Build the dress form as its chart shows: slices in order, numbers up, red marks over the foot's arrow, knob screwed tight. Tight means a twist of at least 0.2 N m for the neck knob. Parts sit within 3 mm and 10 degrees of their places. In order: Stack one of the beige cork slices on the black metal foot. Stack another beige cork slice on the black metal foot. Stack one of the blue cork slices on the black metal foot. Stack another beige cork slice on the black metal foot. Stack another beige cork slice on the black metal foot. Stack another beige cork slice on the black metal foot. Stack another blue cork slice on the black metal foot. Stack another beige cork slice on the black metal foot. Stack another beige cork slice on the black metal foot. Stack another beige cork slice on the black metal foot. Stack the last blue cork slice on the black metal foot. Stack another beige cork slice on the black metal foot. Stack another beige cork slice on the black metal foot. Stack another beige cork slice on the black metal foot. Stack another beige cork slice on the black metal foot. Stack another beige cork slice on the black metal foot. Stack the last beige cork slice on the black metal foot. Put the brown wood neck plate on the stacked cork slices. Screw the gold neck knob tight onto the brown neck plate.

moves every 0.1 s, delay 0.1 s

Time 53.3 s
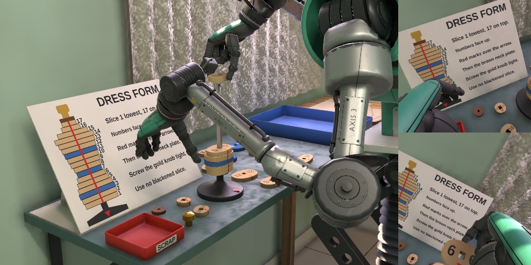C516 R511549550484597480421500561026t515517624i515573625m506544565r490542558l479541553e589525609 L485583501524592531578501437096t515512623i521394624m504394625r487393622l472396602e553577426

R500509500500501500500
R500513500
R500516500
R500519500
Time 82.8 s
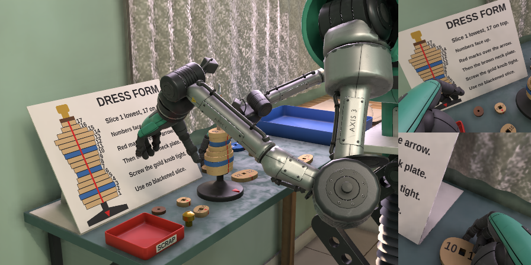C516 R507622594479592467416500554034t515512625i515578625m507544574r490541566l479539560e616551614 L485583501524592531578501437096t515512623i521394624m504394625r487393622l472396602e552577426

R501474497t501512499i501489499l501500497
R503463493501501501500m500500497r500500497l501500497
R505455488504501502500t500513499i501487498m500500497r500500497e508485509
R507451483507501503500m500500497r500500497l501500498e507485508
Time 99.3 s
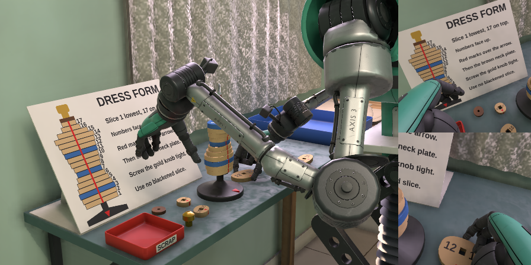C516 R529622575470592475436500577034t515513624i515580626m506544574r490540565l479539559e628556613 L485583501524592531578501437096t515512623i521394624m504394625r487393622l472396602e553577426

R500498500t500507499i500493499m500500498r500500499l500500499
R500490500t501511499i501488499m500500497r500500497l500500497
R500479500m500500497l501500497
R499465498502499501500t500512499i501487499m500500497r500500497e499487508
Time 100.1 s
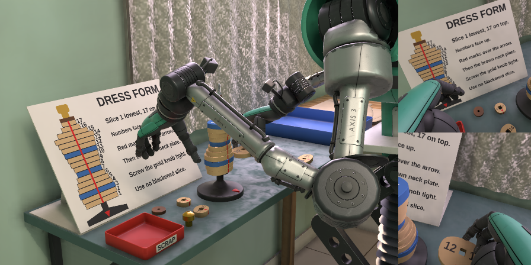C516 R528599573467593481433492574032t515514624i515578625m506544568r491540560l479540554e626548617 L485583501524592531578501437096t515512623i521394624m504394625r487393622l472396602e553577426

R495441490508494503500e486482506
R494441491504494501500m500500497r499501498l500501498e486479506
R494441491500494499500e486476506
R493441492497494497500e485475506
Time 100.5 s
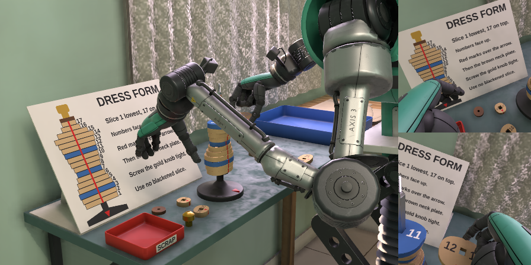C516 R526578570466593485429485568032t515514624i515578625m507544565r490540557l479541552e622543619 L485583501524592531578501437096t515512623i521394624m504394625r487393622l472396602e552577426

R492442490494494496500t501512499m500501498r500501499l500501499e483475504
R488444486492494495500e477477500
R484450480491495495500e469479496
R478465470493497496500r500502499e459486489
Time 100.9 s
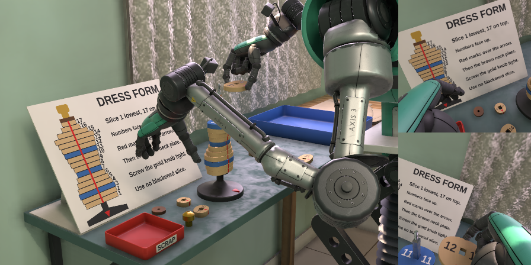C516 R522555565473593475423495563032t515514624i515578625m506545563r490541556l478542551e615533620 L485583501524592531578501437096t515512623i521394624m504394625r487393622l472396602e553577426

R474481463496498498500e454492483
R476494465
R482501474
R491502486
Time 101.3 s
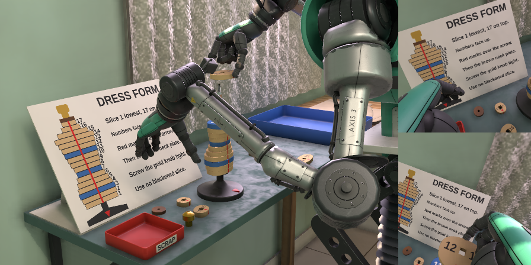C516 R513549551476592469421500561032t515514624i515578625m506545562r490543556l478542551e599529615 L484583501524592531578501437096t515512623i521394624m504394625r487393622l472396602e552577426

hold
hold
hold
hold
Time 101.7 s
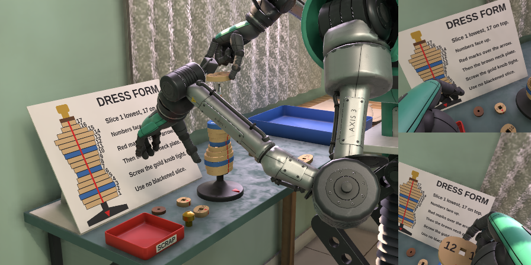C516 R512549549476592469421500561032t515514624i515578625m506545562r490543556l478542551e595529612 L485583501524592531578501437096t515512623i521394624m504394625r487393622l472396602e552577426

hold
R500500500
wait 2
R500504500
R500507499
R500511499
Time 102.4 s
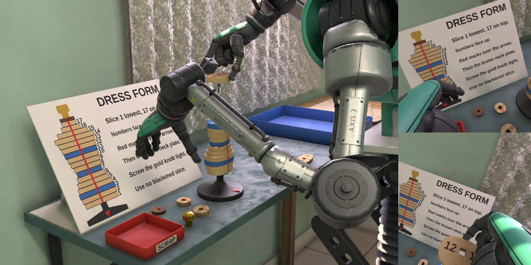C516 R512550549476592469421500561032t515514624i515578625m506545562r490543556l478542551e595529612 L485583501524592531578501437096t515512623i521394624m504394625r487393622l472396602e552577426

R500513500
R500516500
R501518500
R501520500
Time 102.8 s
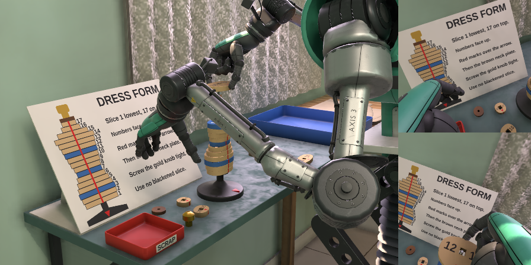C516 R511556549476592469421500561032t515514624i515578625m507545562r490543556l478542551e596532612 L485583501524592531578501437096t515512623i521394624m504394625r487393622l472396602e552578426

R500520500
R500524499e504508500
R500527500e505509500
R501530500e506511499
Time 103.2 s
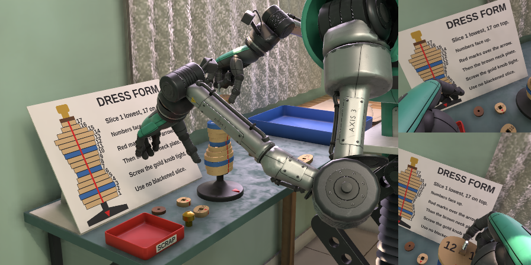C516 R511565549476592469421500561032t515514624i515578625m507545562r490543556l478542551e597536612 L485583501524592531578501437096t515512623i521394624m504394625r487393622l472396602e552577426

R501529500e505513498
R500520500
R500511500
hold
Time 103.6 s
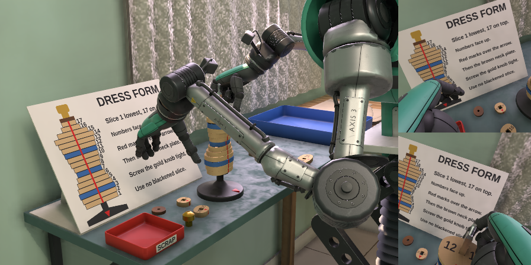C516 R511575549476592469421500561032t515514624i515578625m507545562r490543556l478542551e599540612 L485583501524592531578501437096t515512623i521394624m504394625r487393622l472396602e553577426

R501501500
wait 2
R500501500t500506500i501494500
Rt499500500i500499500
Rt500499500i500501500
R501499500t500499500i500502500
R503494503t500498500i500502500
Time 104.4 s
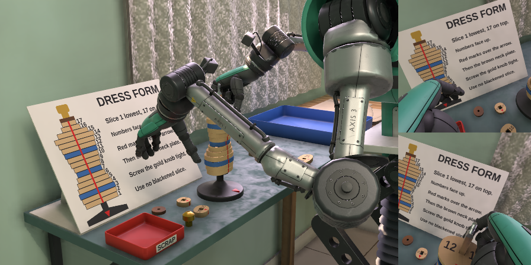C516 R511575549476592469421500562035t515513624i515580625m507545562r490543556l478542551e599540612 L485583501524592531578501437096t515512623i521394624m504394625r487393622l472396602e553577426

R506489508t500497500i500502500
R511485518t500496500i500504500m500499504r500499504l500498502
R517485528m500498507l501497503
R521493540498501499500m500499508r500498507l501498505e541489520
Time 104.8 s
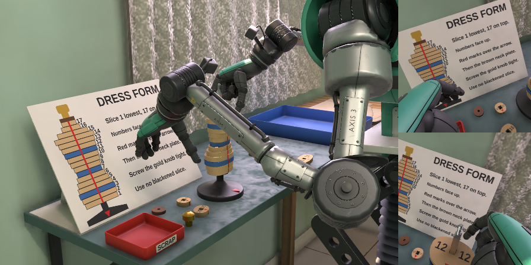C516 R515571554476592470421500562039t515510625i515584625m507544565r490542558l478540552e603539614 L484583501524592531578501437096t515512623i521394624m504394625r487393622l472396602e553577426

R523502547497501497500m500500506
R522510551495501496500m500500505r500500503l500500503
R521514551493501495500r500500502
R520519551493502495500r500500502l500500502
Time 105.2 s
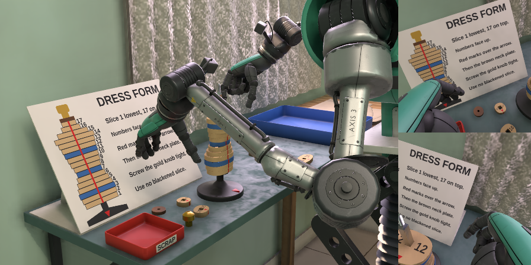C516 R524572572479591465422505563041t515508625i515585625m506543573r490541563l479539557e621536621 L485583501524592531578501437096t515512623i521394624m504394625r487393622l472396602e552578426

R519521550494503495500
R518525549495503496500r500500502l500500502e535493501
R517526548496503497500
R517528546499503498500
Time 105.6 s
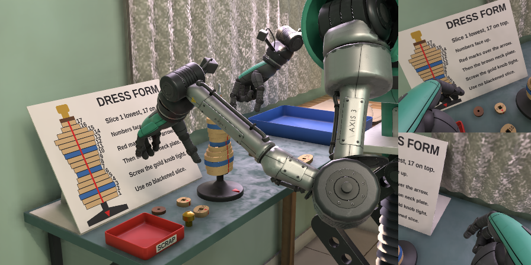C516 R531581591483589458425515564041t515508625i515585625m506543574r490541566l478539559e638534623 L485583501524592531578501437096t515512623i521394624m504394625r487393622l472396602e552578426

R518530544501503500500
R518532543504503502500
R517534542506503503500
R516537539507502504500
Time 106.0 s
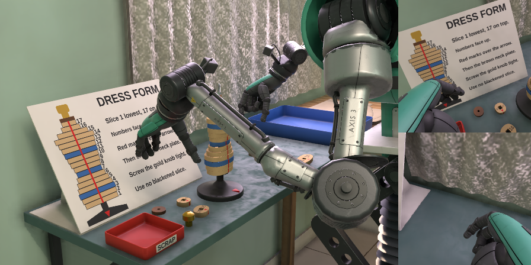C516 R538593609480590461428513568041t515508625i515585625m506543574r490541566l478539559e648533621 L485583501524592531578501437096t515512623i521394624m504394625r487393622l472396602e552578426

R516539537507502505500
R514540533507502505500
R512539528506502504500
R508534519
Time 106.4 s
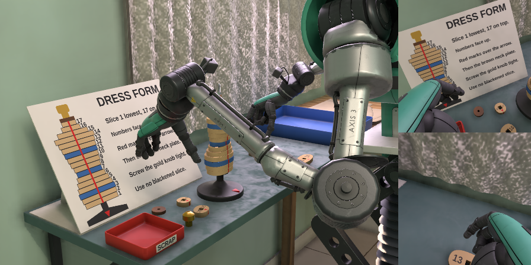C516 R544608624474592470429503570041t515508625i515585625m506543574r490541566l478539559e654535619 L485583501524592531578501437096t515512623i521394624m504394625r487393622l472396602e552578426

R505526511e496506499
R502515504e496503500
Re498501500
hold
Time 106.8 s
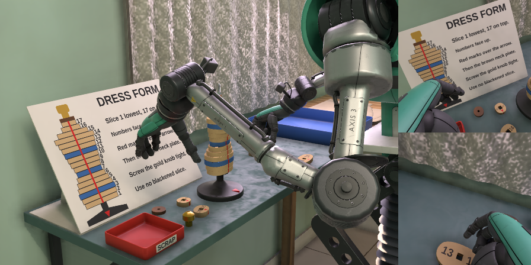C516 R546618629473592472429501571041t515508625i515585625m506543574r490541566l478539559e653538619 L485583501524592531578501437096t515512623i521394624m504394625r487393622l472396602e552577426

hold
hold
R499502500t500504500i500495500
R499506500
R500509500t500504500i500495500
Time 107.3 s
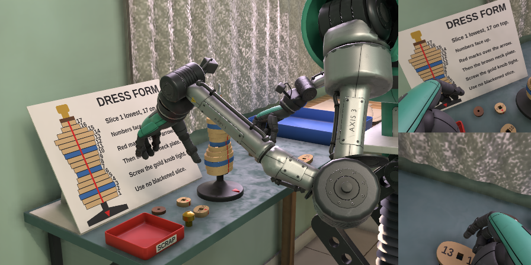C516 R546618628473592472429501571040t515509625i515584625m506543574r490541566l478539559e653538619 L485583501524592531578501437096t515512623i521394624m504394625r487393622l472396602e552577426

R500509500t500503500i500495500
R500507500t499503500i499495500
R500505500t500503500i500495500
Rt500504500i500495500
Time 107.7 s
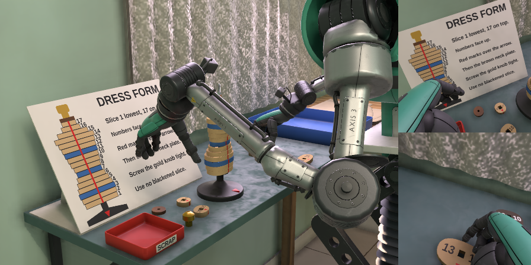C516 R545621628473592472429501571031t515514625i515577625m506543574r490541566l478539559e652540619 L485583501524592531578501437096t515512623i521394624m504394625r487393622l472396602e553577426

R500501500t500504500i500495500
Rt500502500i500498500
R500499500t500506499i500494499m500500499r500500499l501500499
R500491499t500510499i501490498m500500497r500500497l501500497
R499481496t500511498i501488497
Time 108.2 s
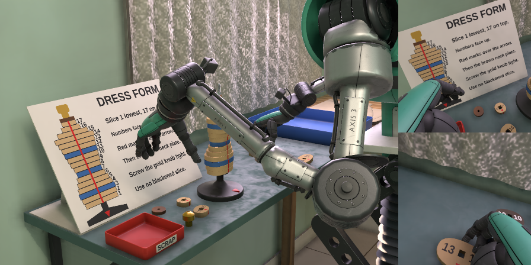C516 R545622629473592472429500571028t515515625i515574626m507543574r490541566l479539559e652540618 L485583501524592531578501437096t515512623i521394624m504394625r487393622l472396602e552577426

R495470489501500501500t501513498i502487497m500500497r500500497l501500497
R492464480i501488498m500500497r500500497l501500497
R489461471503499502500m500500497
R486461464505498503500m500500497r500500497l500500498
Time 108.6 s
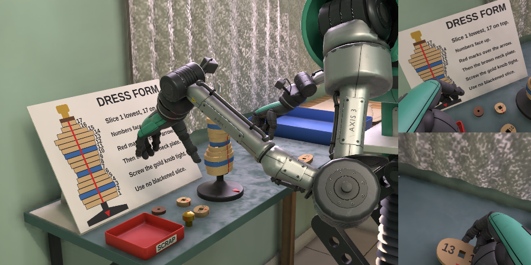C516 R544612625472592473429499571027t515516624i515573625m507543570r490541562l480539555e654537619 L485583501524592531578501437096t515512623i521394624m504394625r487393622l472396602e552577426

R485463460507498503500e494498502
R484464459507498503500m500500497r499500497l500501498
R484464459506498503500
R484465459505497502500
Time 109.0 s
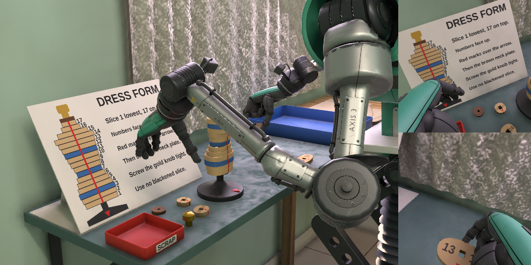C516 R538597610469593480428491569027t515516624i514573625m507543566r490541559l479539553e652536619 L485583501524592531578501437096t515512623i521394624m504394625r487393622l472396602e553577426

R484463460504497502500m500501498r500501498l500501499
R484462461502497501500
R485461463500497499500e469499505
R485460465498497498500
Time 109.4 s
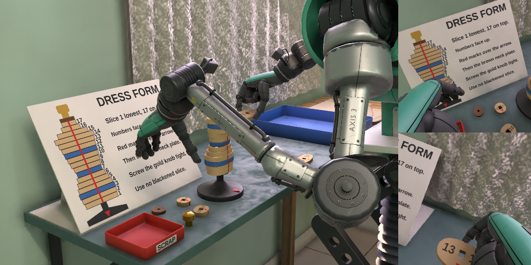C516 R532582594467593484426485565027t515516624i514573625m507544564r490541557l479541551e644539620 L485583501524592531578501437096t515512623i521394624m504394625r487393622l472396602e553577426

R486459466496497497500m500501499r500502499l500501499
R485458467494498497500
R485458467493498497500
R484459466493498496500e457488498
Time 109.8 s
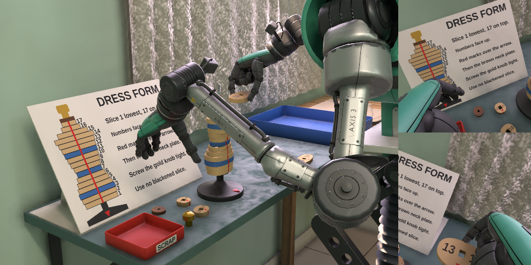C516 R526566580471593479423490563028t515516624i514573625m507545563r490543556l478542551e629537622 L485583501524592531578501437096t515512623i521394624m504394625r487393622l472396602e552577426

R483462464494498497500
R481467461495498497500
R479478458
R478488458
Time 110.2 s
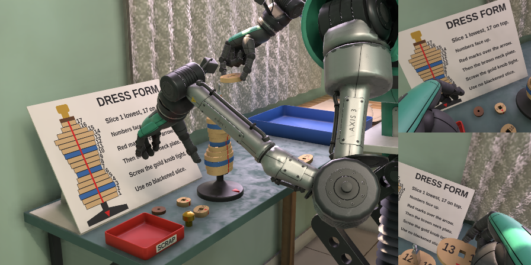C516 R518550563476592469421500562028t515516624i514573625m507545563r490543556l478542550e606532617 L485583501524592531578501437096t515512623i521394624m504394625r487393622l472396602e552577426

R481498465
R486501475e475497486
R493502487
R498500495
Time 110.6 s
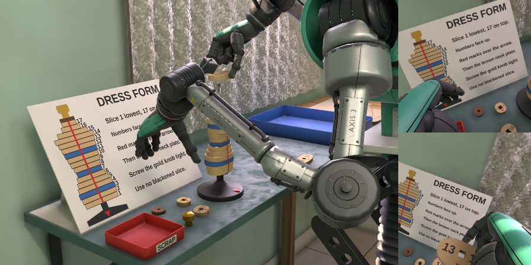C516 R511549550477592469421501561028t515516624i514573625m507545563r490543556l478542550e595531612 L484583501524592531578501437096t515512623i521394624m504394625r487393622l472396602e553577426

hold
hold
hold
R499503500t500512499i502487498
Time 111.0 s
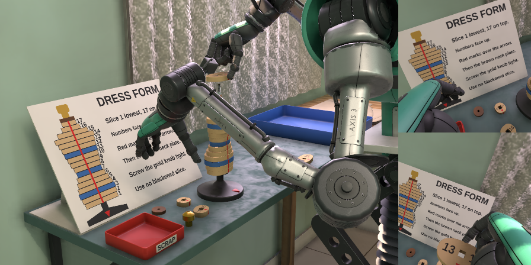C516 R511549550476592469421500562028t515516624i514573625m507545563r490543556l478542550e594531612 L485583501524592531578501437096t515512623i521394624m504394625r487393622l472396602e553577426

R499507500500499500500
R499511500
R500513500
R500516500
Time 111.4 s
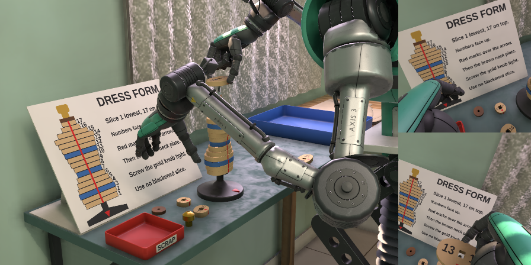C516 R511552549477592469421500561028t514516625i515573626m507545563r490543556l478542550e595533612 L485583501524592531578501437096t515512623i521394624m504394625r487393622l472396602e553577426

R500518500
R500520500
R501521500
R501530500e507511500
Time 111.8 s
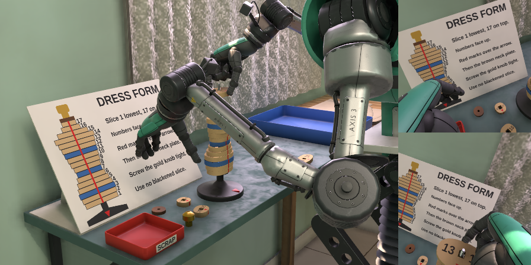C516 R511560550477592469421500561028t514516625i515573626m507545563r490543556l478542550e596536611 L485583501524592531578501437096t515512623i521394624m504394625r487393622l472396602e553577426

R501536500e508513500
R501529500
R501515500
R500504500
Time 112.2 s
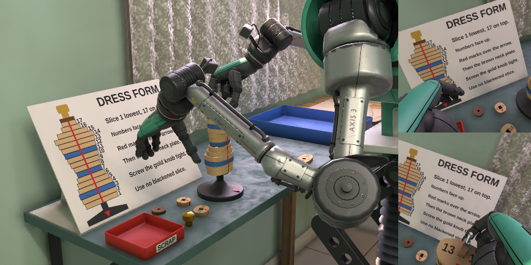C516 R511571550477592469421500561028t514516625i515573626m507545563r490543556l478542550e599541611 L485583501524592531578501437096t515512623i521394624m504394625r487393622l472396602e553577426

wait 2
R500501500t500506499i500494499
Rt500499500i500499500
Ri500501500
R501499500t500499500i500502500
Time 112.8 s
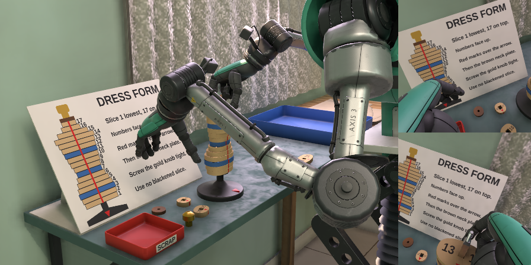C516 R511572550476592469421500561029t515515625i515574626m507545563r490543556l478542550e599542611 L485583501524592531578501437096t515512623i521394624m504394625r487393622l472396602e553577426

R503494503t500498500i500502500
R506488508t500497500i500502500
R514485517i500505500m500499504r500498504l501498502
R522485525t500499500m500498507r500499503l501498505
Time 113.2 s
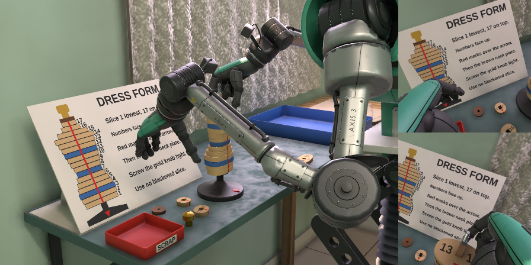C516 R512570551477592469421500561033t515513625i515576626m507545563r490543556l478542550e601541612 L485583501524592531578501437096t515512623i521394624m504394625r487393622l472396602e553577426

R532492533499500499500t500501500m500498507r500498507l500499504e544491521
R538500537498499499500i500501500m500500506l500499503e557491521
R542508538497499498500m500500505r500500504l500499504e566492517
R543513537497498497500r500500502l500499504e569491511
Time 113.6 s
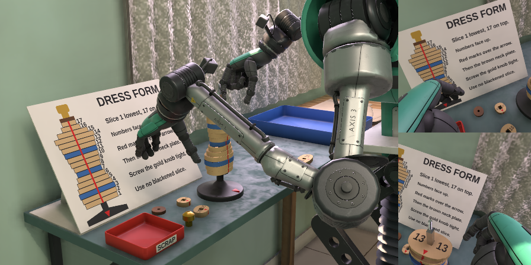C516 R523566563477592468421501561034t515513625i515581626m507543570r490541562l478540555e617538620 L485583501524592531578501437096t515512623i521394624m504394625r487393622l472396602e553577426

R542518536496498497500r500500502l500501503e569488505
R541522534496498497500l500500502
R540526533497498498500r500499502
R539528532498498499500
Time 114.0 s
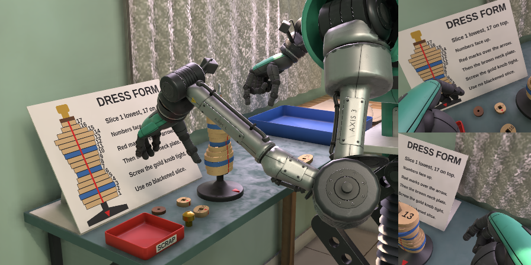C516 R542574578481591463419507558034t515513625i515581626m507543574r490541565l478539559e650532621 L485583501524592531578501437096t515512623i521394624m504394625r487393622l472396602e552578426

R538532530499498500500
R536534529500498500500
R534537528502498501500
R533539526503498502500
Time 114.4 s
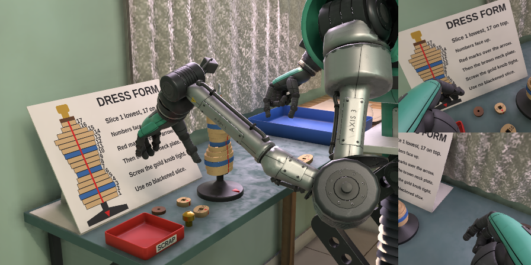C516 R557587590482591462417508556034t515513625i515581626m507543574r490540566l478539560e669525615 L485583501524592531578501437096t515512623i521394624m504394625r487393622l472396602e552578426

R532541524503498502500
R531542523503498502500
R527544521503498502500
R523543517503499502500
